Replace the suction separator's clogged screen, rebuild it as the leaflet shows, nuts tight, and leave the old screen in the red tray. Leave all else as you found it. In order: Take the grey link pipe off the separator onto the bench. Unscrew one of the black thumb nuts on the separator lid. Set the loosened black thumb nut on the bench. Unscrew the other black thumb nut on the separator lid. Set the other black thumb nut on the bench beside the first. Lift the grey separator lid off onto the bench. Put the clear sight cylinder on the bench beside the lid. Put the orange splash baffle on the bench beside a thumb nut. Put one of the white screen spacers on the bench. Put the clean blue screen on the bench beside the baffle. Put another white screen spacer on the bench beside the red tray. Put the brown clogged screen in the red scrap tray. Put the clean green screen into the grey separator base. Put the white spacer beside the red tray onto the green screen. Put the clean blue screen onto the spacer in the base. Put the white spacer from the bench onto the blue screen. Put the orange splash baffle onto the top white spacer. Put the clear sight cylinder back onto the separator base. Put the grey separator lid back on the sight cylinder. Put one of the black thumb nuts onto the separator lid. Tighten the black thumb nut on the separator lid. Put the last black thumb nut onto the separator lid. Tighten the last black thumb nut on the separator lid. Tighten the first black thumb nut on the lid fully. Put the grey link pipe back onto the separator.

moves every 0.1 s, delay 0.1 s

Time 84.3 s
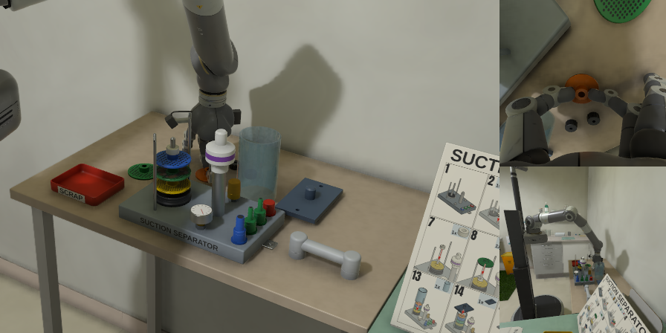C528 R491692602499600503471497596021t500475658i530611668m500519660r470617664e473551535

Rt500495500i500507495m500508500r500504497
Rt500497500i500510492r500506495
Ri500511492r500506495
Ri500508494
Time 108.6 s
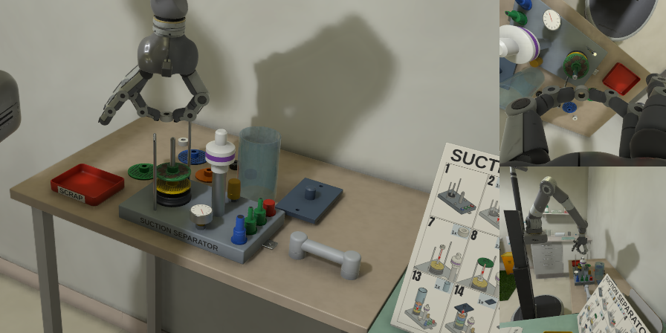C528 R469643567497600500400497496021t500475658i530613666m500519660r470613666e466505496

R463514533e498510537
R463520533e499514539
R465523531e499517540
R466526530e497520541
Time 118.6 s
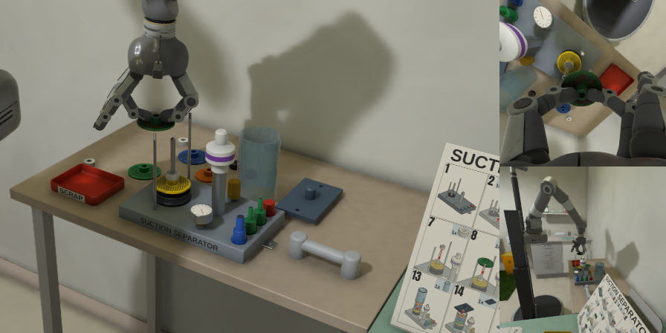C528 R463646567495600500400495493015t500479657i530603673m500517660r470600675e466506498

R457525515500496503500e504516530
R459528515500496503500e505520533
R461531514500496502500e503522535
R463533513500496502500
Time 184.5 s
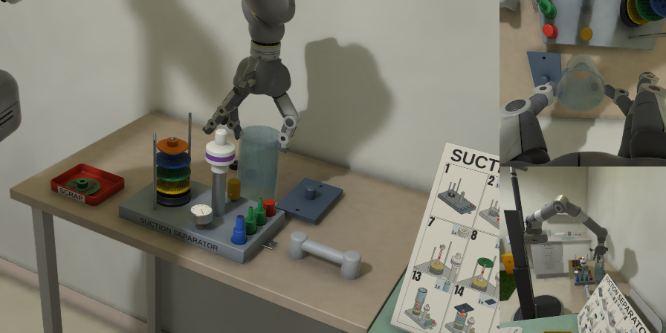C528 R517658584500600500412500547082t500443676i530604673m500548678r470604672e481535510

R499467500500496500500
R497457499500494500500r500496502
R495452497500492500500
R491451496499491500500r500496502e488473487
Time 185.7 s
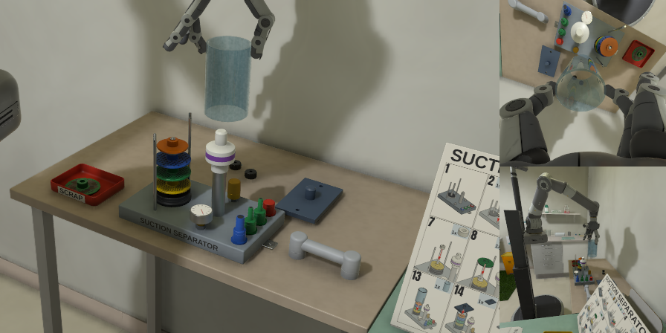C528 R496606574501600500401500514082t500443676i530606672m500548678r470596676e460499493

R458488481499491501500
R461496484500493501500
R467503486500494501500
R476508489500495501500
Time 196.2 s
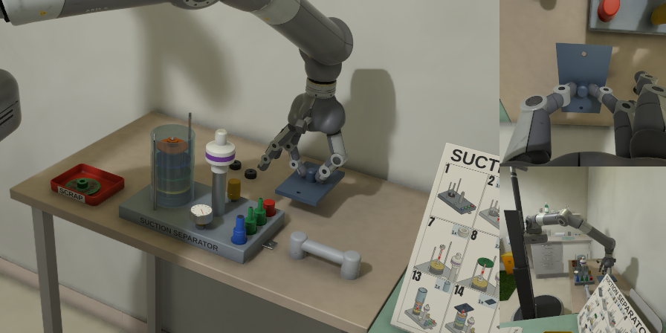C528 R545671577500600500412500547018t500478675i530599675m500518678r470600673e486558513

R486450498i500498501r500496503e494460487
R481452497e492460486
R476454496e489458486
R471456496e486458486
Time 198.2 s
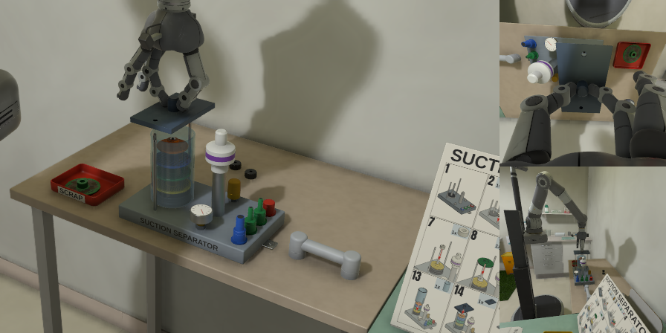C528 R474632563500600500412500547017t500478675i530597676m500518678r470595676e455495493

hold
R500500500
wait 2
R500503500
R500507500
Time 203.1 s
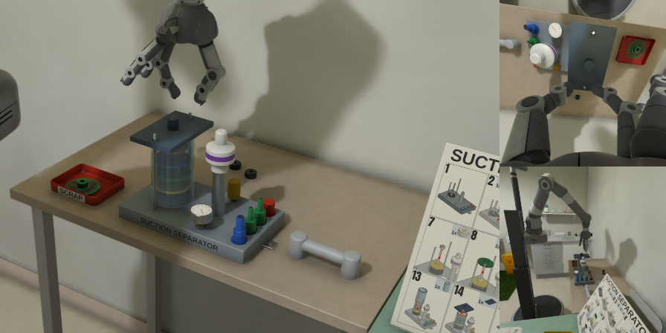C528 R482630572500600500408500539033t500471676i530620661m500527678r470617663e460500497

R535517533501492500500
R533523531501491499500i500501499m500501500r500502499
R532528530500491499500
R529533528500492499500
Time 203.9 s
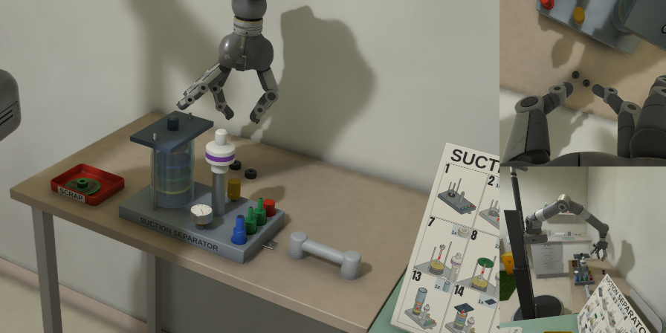C528 R509653598499600499401499514034t500470676i530623658m500527678r470625657e477535519

R511547511501492498500e505539515
R507542507501493498500e503533511
R504536503501494499500
R502528502501495499500
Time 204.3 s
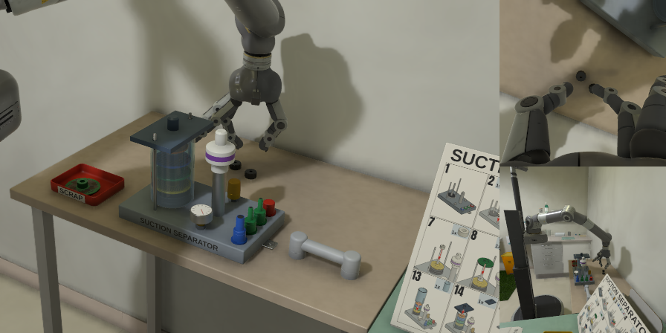C528 R514673603500600499400500502034t500470676i530623658m500527678r470625657e479553527

R501520501501497499500
R500511500
R500505500500499500500
hold
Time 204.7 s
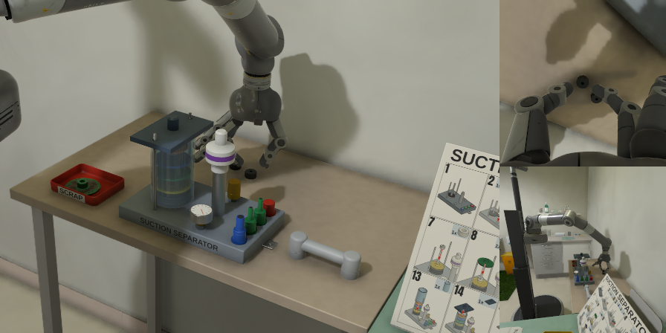C528 R514683604500600500400500497034t500470676i530623658m500527678r470625657e479560529

hold
hold
hold
hold
R499504500
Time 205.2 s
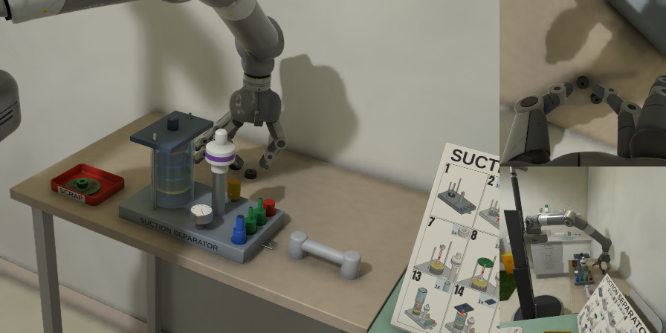C528 R514683604500600500400500496034t500470676i530623658m500527678r470625657e479560529

R499507500
R500510500
R500511500
R500510500
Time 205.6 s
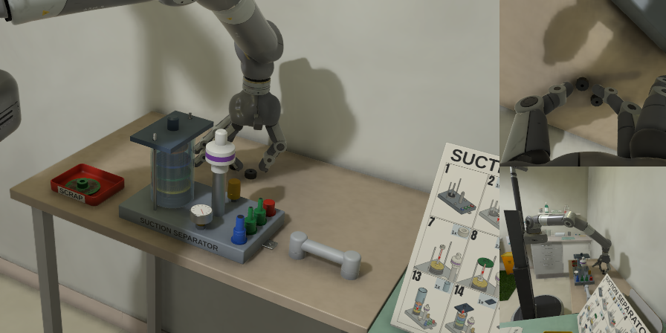C528 R514686604500600500400500496034t500470676i530623658m500527678r470625657e479562529

R500506500
hold
hold
Rt500504500m500497500
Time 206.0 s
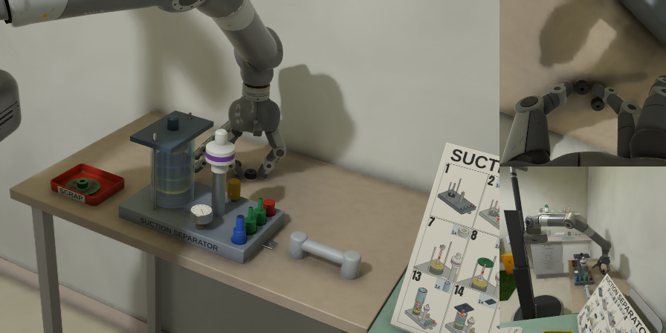C528 R514689604500600500400500496034t500470676i530623658m500527678r470625657e479564530

Rt500511500m500489500
Rt500511500
Rt500502499i500501499m500497499
Rt500503498i500498502m500493497r500497503
Rt500506497i500493505m500489495r500492507
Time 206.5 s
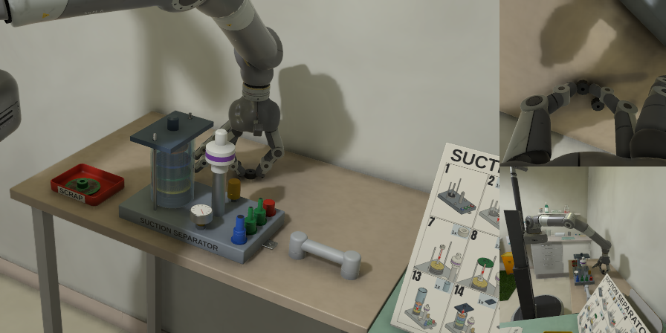C528 R514688604500600500400500496022t500477676i530623658m500522679r470625657e479564530

Ri500491507r500491507
Ri500491507m500490497r500490508
Ri500495503r500492506
Rt500507498i500498501r500492505
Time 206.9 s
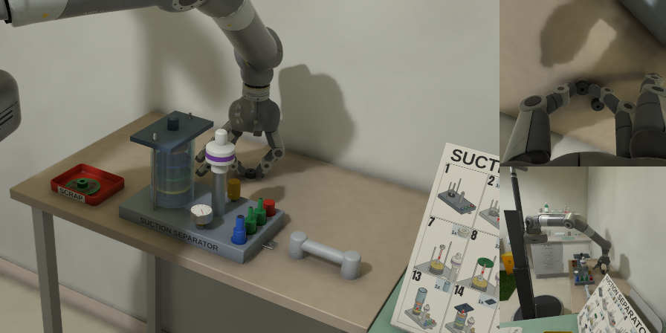C528 R514689604500600500400500496020t500477675i530611668m500520677r470615665e479564530

hold
R500499500i500502498r500495503
R500494500r500493504
R500487500r500492504
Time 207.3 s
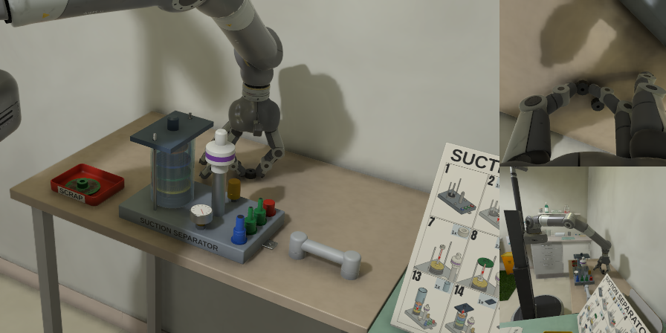C528 R514688604500600500400500496020t500477675i530603673m500520677r470607670e479564530

R500476500
R499466500r500495502
R499456499r500495502e500470490
R497451498e499467488
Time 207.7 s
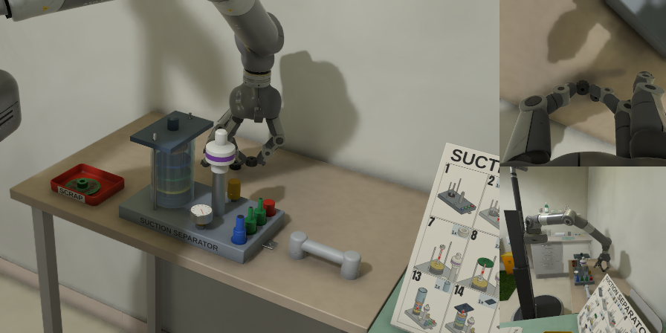C528 R514679604500600500400500496020t500477675i530602674m500520677r470599674e479556528

R496450496e497465487
R492451494
R488452490
R484453488
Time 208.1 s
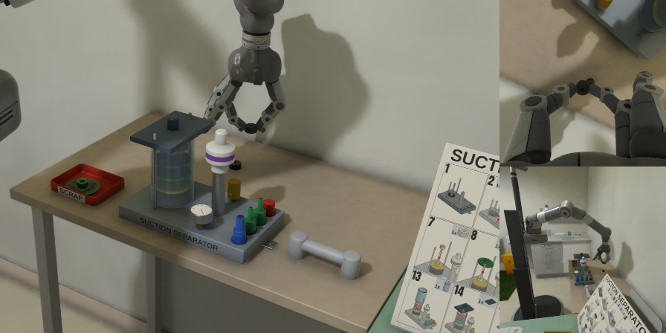C528 R512657602501600500400501496020t500477675i530602674m500520677r470595676e478540522

R479457484
R474463481
R469470477
R466478473e487468473
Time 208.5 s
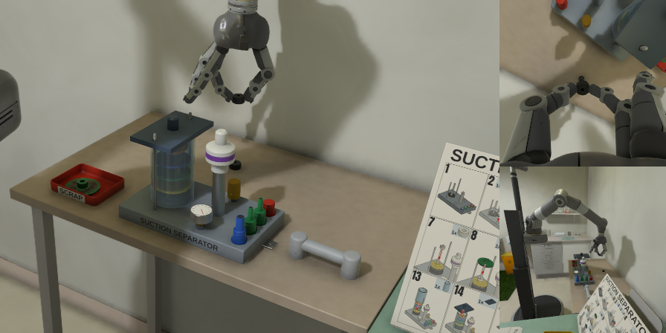C528 R503638595501600500400501496020t500477675i530602674m500520677r470595676e473522513

R464487472
R465496472
R469504477
R476509483
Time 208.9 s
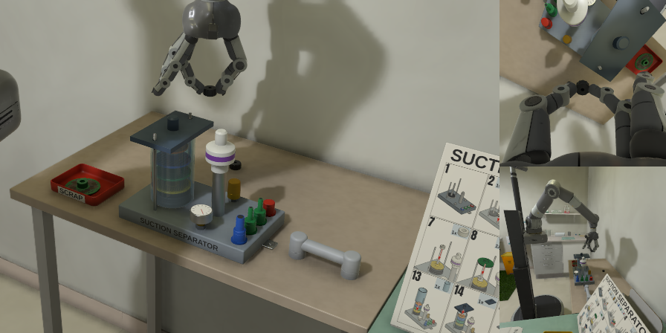C528 R489631582501600500400501496020t500477675i530602674m500520677r470595676e467508502

R486511489
R493510494
R497507497
R499504499
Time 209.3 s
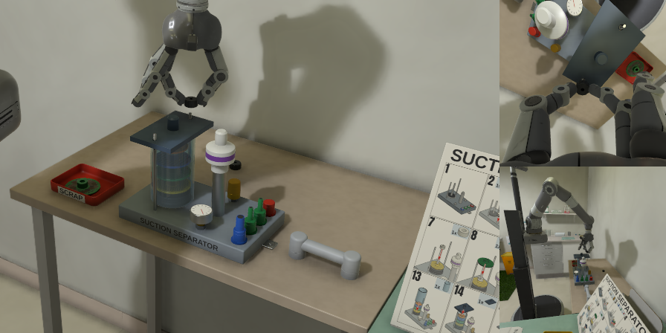C528 R481636576500600500400500496020t500477675i530602674m500520677r470595676e465506500

hold
hold
hold
R500502501
R500504501
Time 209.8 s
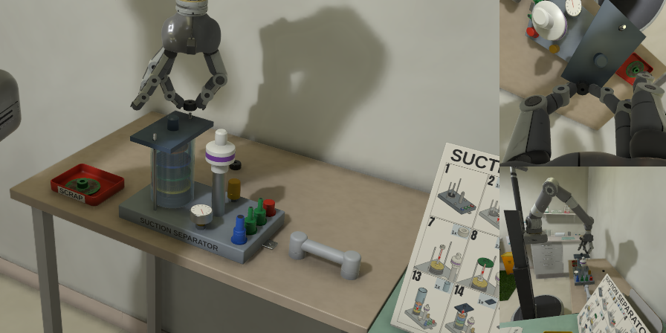C528 R481637576500600500400500496020t500477675i530602674m500520677r470595676e466506500

R500505500
R500505500
R500505500
R500505500
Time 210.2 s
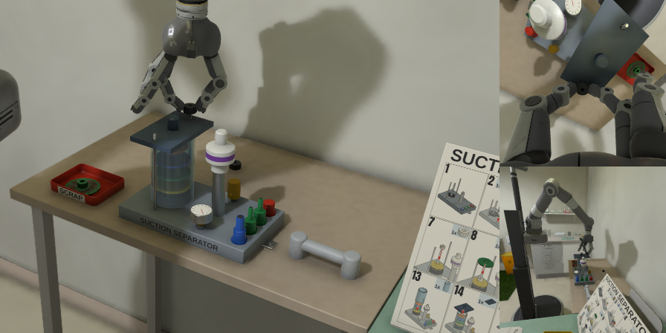C528 R481639576500600500400500496020t500477675i530602674m500520677r470595676e466508501

R500504500
R500504500
hold
hold
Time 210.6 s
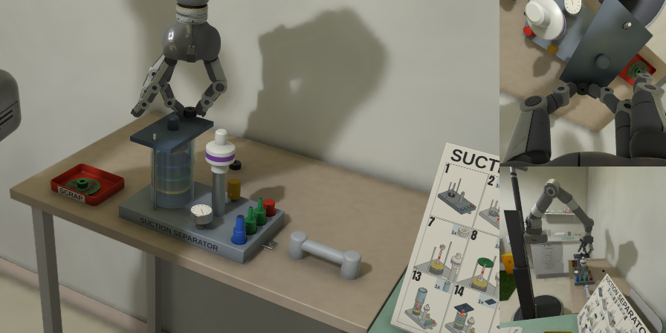C528 R481641576500600500400500496020t500477675i530602674m500520677r470595676e467509502

hold
Rt500503499i500503498m500495498
Rt500501500i500501500m500499500
Rt500498500m500501500
Rt500497500m500503500
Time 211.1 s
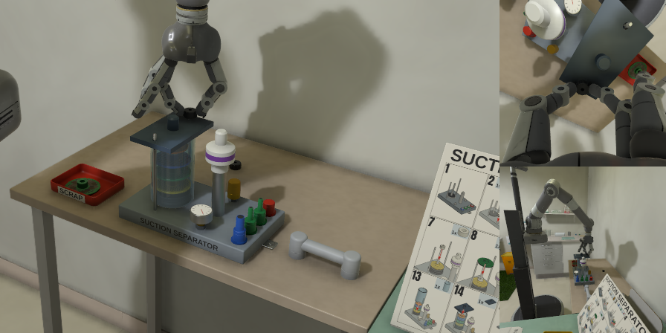C528 R481641576500600500400500496022t500476675i530602674m500521678r470595676e467509502

Rt500496500m500504500
Rt500496500m500504500r500502499
Ri500509494m500503500r500512494
Ri500512492m500502500r500520489
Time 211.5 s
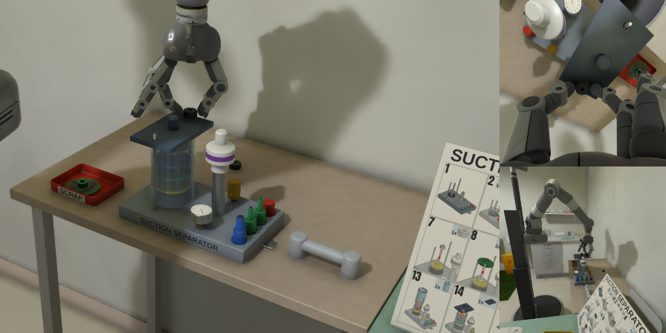C528 R481641576500600500400500496030t500472675i530603674m500525678r470596676e467509502

R496500496i500511492m500502500r500520488
R490501489t500499500i500510492r500516489
R485501486i500509493r500511491
R482501489i500509492
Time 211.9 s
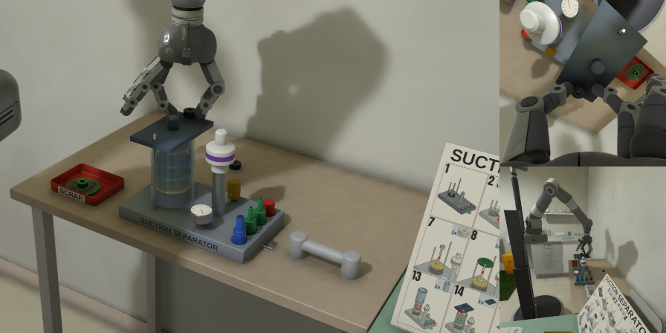C528 R479641573500600500400500496034t500470676i530616664m500527678r470619662e466507501

R481501495t500502500i500506495e496495498
R480500503e497498502
R484500510t500504500i500504496
R487500518i500504497
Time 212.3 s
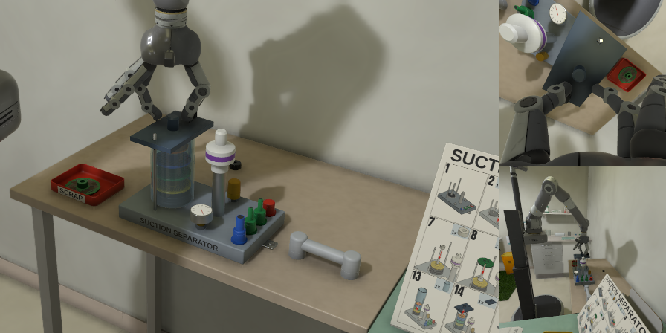C528 R471641571500600500400500497036t500469676i530621660m500527678r470623658e464504499

R495500521t500502500
R503501521
R511500517t500498500i500501499
R516500511t500496500
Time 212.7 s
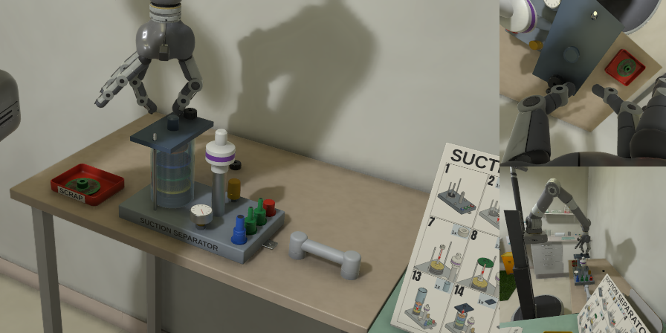C528 R469641579500600500400500497030t500474675i530624658m500527678r470624658e464506505

R519499505t500495501
R520499497t500493501
R518499490t500493502
R513500482t500494501
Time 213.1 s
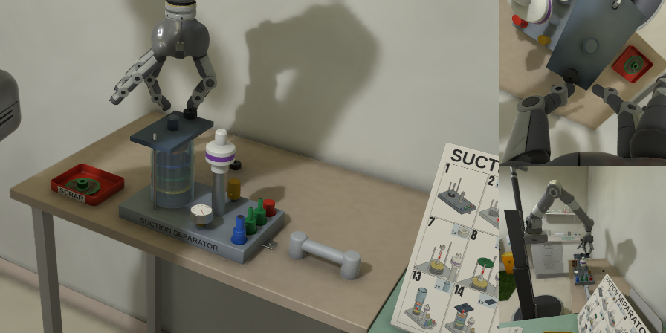C528 R476641581500600500400500496033t500472675i530624657m500527678r470624658e466509506

R505501480t500497501
R497502481
R491502484
R486501489t500502500
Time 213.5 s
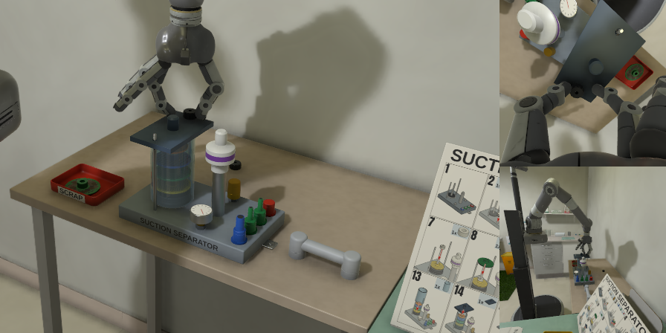C528 R478641573500600500400500496038t500466677i530624658m500527678r470624658e466507501

R483500495e496495498
R481500502t500504499e497497502
R483500510t500506499
R488500517
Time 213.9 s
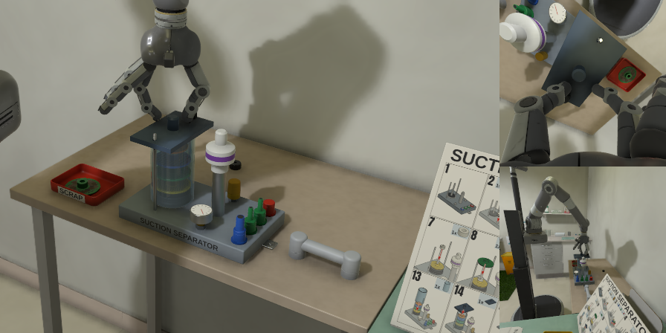C528 R471642571500600500400500497038t500466677i530624658m500527678r470624658e464505500

R495499523t500505499
R504500522
R511500517t500499500
R515500511
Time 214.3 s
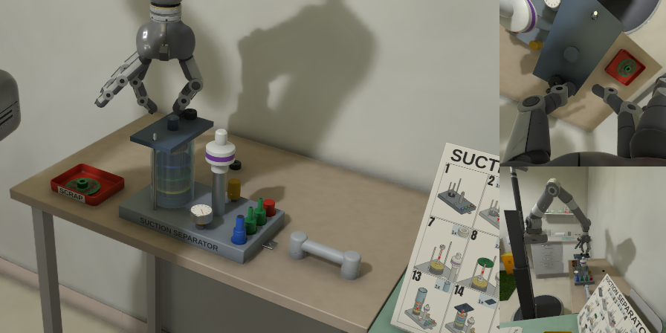C528 R469641579500600500400500497030t500474675i530624657m500527678r470624658e464506505

R518499505t500496501
R520499498t500495501
R520499490t500494501
R519501482t500493501
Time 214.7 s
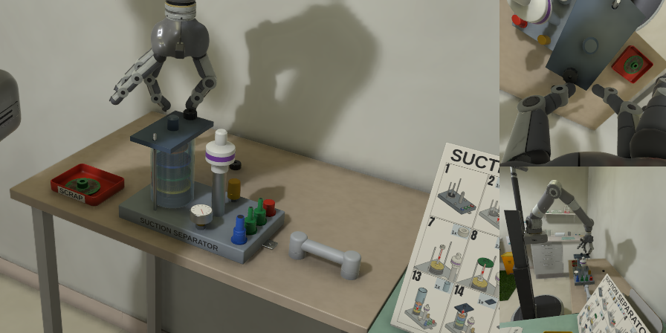C528 R476641582500600500400500496031t500473675i530624657m500527678r470624658e466509506

R513501483t500495501
R506501492t500498501
Rt500501500r500501500
hold
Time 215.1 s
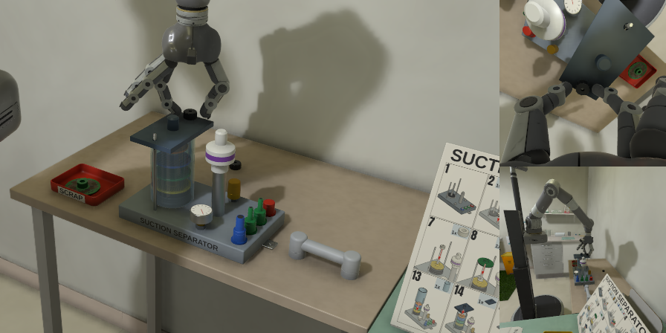C528 R481641576500600500400500496036t500468676i530624658m500527678r470624658e467509502

Ri500501499
R496499496
R490500489
R484500486e496493491
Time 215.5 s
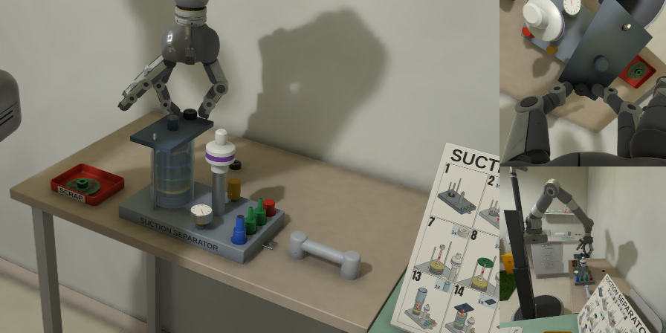C528 R480641575500600500400500496035t500469676i530625657m500527678r470624657e467508502

R483500489
R482500495t500503500
R480500503
R483500510t500505499
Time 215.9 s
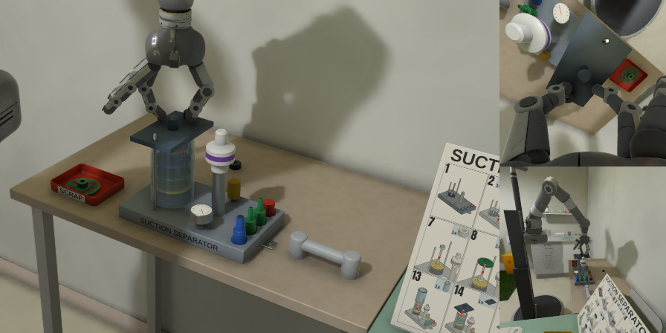C528 R473641571500600500400500497037t500467676i530625657m500527678r470624657e465505499

R488500517
R495500522t500503499
R503500521
R510500517
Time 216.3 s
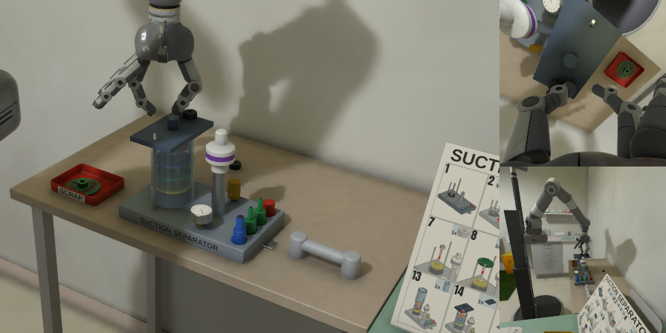C528 R469641577500600500400500497030t500474675i530625657m500527678r470624657e464505504

R515500511t500497501
R519499506t500496501
R522499500t500495502
R521500492t500494502
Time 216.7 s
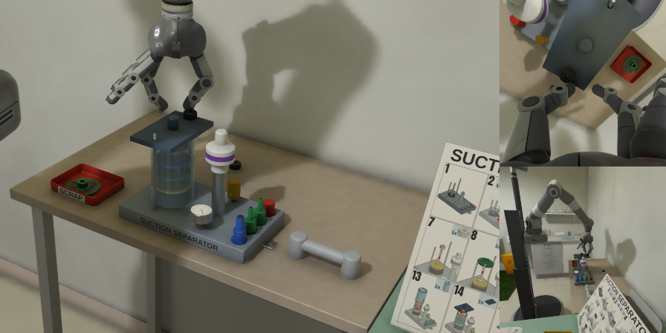C528 R475641582500600500400500496030t500474675i530625657m500527678r470624657e466509506

R516502484
R509502484t500498500
R503501492
Rt500501499
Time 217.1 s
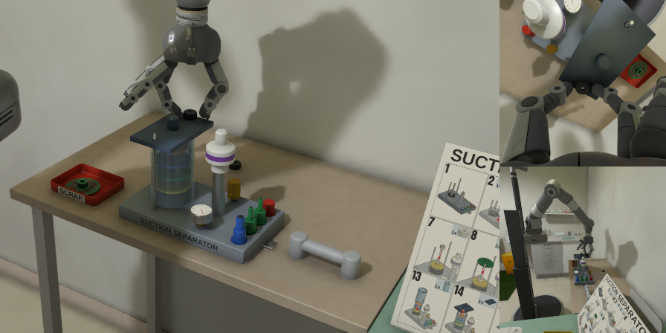C528 R481642576500600500400500496035t500469676i530625657m500527678r470624657e467509502

hold
hold
R493499492
R486499486
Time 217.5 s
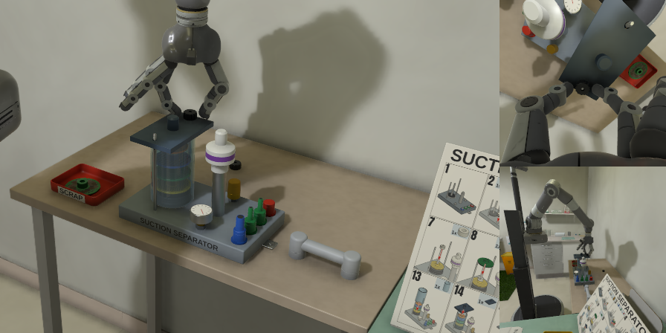C528 R481642576500600500400500496034t500470676i530625657m500527678r470624657e467509502

R483499487e495492491
R481500491t500501500
R479500497
R478500503t500504500
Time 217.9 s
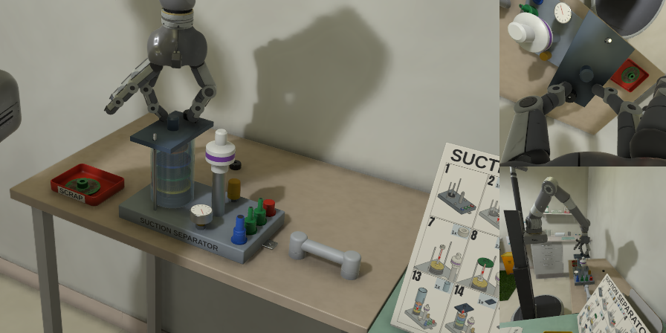C528 R474642571500600500400500497037t500467676i530625657m500527678r470624657e465505499

R481500513
R488500520t500504499
R499500523t500501500
R507500521
